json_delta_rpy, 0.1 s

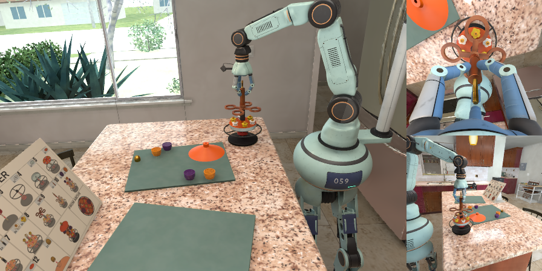R -215 -397 1163, -1 0 -100, -67 74 1, 17, tips 0 -15 144, 16 4 144, -12 12 144. Base. Camera 1160 -528 1590, -91 -4 -42, -2 100 -6

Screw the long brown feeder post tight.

{"arm": {"rotation": {"roll": 0.0, "pitch": 0.0, "yaw": -1.5}, "grip": 0.10}}
